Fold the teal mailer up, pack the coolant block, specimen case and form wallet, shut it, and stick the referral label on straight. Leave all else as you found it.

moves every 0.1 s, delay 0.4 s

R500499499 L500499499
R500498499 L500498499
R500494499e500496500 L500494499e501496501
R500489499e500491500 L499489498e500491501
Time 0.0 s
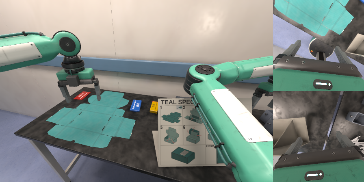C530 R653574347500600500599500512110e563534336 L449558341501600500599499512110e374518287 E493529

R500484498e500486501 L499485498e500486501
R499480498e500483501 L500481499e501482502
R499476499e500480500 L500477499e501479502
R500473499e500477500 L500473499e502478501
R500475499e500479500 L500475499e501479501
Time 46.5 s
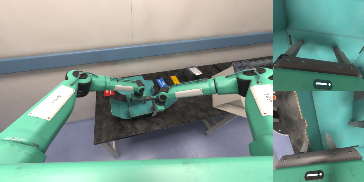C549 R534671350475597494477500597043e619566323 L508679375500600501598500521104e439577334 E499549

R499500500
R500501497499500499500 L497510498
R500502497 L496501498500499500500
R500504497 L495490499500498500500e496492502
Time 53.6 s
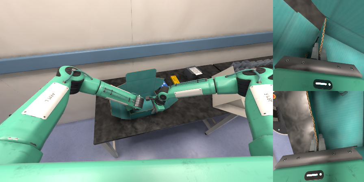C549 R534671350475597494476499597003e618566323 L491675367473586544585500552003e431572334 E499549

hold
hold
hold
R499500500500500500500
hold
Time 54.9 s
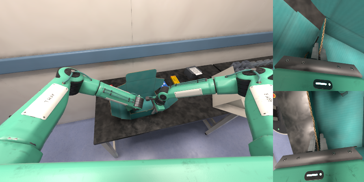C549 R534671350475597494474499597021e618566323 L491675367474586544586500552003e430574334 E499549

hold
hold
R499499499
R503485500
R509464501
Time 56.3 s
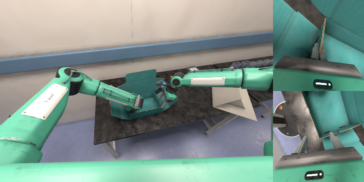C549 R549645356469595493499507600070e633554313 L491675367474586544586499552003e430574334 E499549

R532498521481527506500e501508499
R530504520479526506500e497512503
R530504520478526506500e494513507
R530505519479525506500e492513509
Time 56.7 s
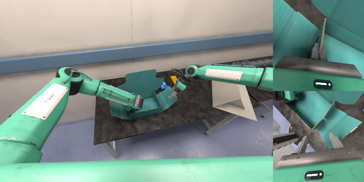C549 R565636367458591493542526587070e642553303 L491676367474586544586499552003e430574334 E499549

R530506519479524506500
R527514516482520507500
R524528511487513509500e487540507
R520540506491507511500e482556506
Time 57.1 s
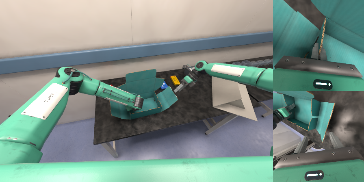C549 R579637376445582485566554552070e641556303 L491675367474586544586500552003e430573334 E499549

R516550501494503512500e473565506
R502550496497501509500e471555507
R484544492
R468525492501500501500
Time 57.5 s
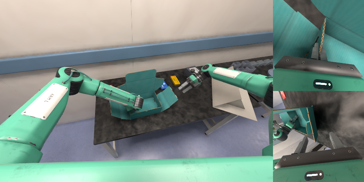C549 R591646382431570481568571519070e637566307 L491675367474586544586499552003e430573334 E499549

R460505492
R459489493
R459480494
R460479494e505487502
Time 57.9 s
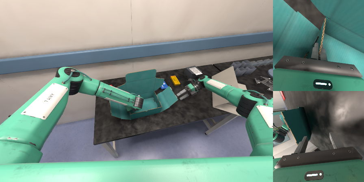C549 R589665380424561479560579515070e628588309 L491675367474586544586500552003e430573333 E499549

R460483494e501490504
R461488494
R461492494
R462496495
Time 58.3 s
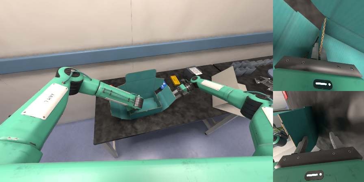C549 R572661378424561480560579515070e631587306 L491675367474586544586499552003e430573334 E499549

R462499495
R467503495501500494500e490495511
R476506495504500485500e491483515
R482508496506499476500e489474518
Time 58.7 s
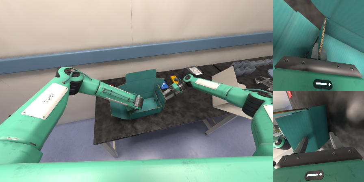C549 R556656375424561480560579515070e631584307 L491675367474586544586499552003e430573334 E499549

R488511496507500470500e483467524
R492513498508500467500e475463528
R496513499509500466500
R500515501514501468500
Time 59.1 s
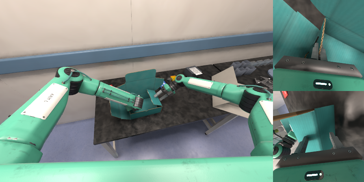C549 R544658374433572482570569518070e628582311 L491675367474586544586499552003e430573334 E499549

R504518505520502472500
R508520508524502482500e486495508
R511519512527502495500e508515494
R511515509521501502500
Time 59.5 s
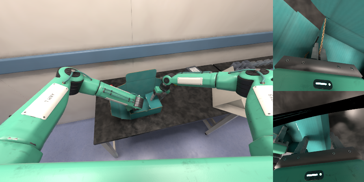C549 R541663373473596494593527524070e619567322 L491675367474586544585500552003e430573334 E499549

R506507504
hold
hold
R500500500501500499460
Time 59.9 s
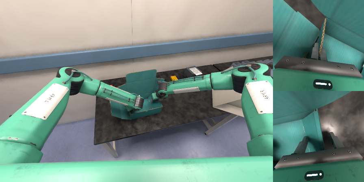C549 R545671377492596528597501525070e614564325 L491676367474586544585500552003e431574334 E499549

R500500500501500499460
R501500500500500500460
R501499500500500500460
R505500502500501499470
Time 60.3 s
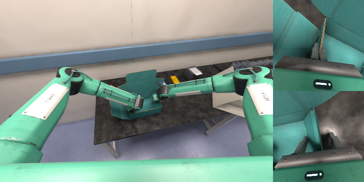C549 R545672377491594532597501525070e616566324 L491676367474586544585500552003e431574334 E499549

hold
hold
R501500500
R499499500
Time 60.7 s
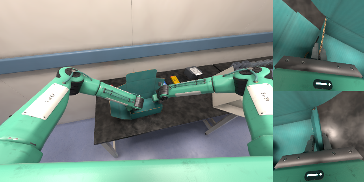C549 R545672377490594533597501525023e617566324 L492676367474586544586499552003e431574334 E499549

R498498499
R498496499
R498495499500500500500
R498495499
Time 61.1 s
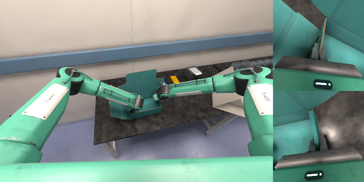C549 R546672378491594533597500525009e617566324 L491676367474586544586500552003e430574334 E499549

R498496500
hold
hold
R498499499499501502504
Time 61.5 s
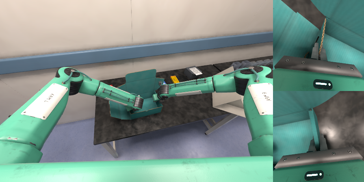C549 R546671377493594533597499525009e617565324 L491676367475586544586498552003e430573334 E499549

R498504499
R499509499
R499515498
R499518498
R499522498e492512503
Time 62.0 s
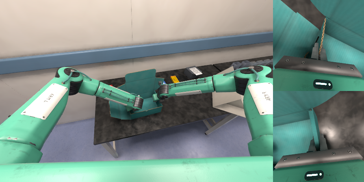C549 R546671378493594533597498525009e616565324 L491676367475586544586498552003e430574334 E499549

R499521498
R499516498500500500504
R499514498
R499509498
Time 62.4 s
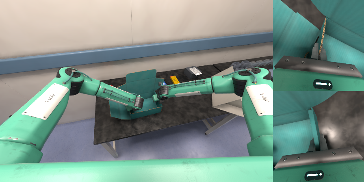C549 R545674378491594533597500525010e616568324 L491676368474586544585500552003e431574334 E499549

R499504498
R499503498
hold
hold
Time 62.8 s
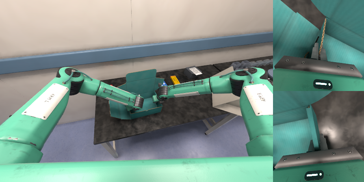C549 R546676379492594532597500525010e615568325 L491675368474586544585500552003e431574335 E499549

L499499499500500500500
hold
R499503499501501500500
hold
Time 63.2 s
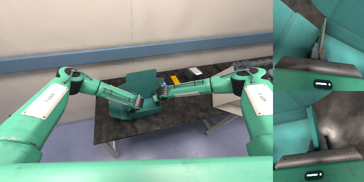C549 R546675378491594532597500526010e615568324 L491675367474586544585500552003e430573334 E499549

L499500500502500500513
L499503500503500499500
L498506500504500499500
L497508500
L497508499503500500500
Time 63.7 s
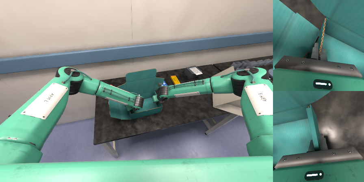C549 R546675377492594532597500526010e615567324 L491675366474587543585500552003e430573333 E499549

R499503499
L498506499
L501495493
L505480486e500490502
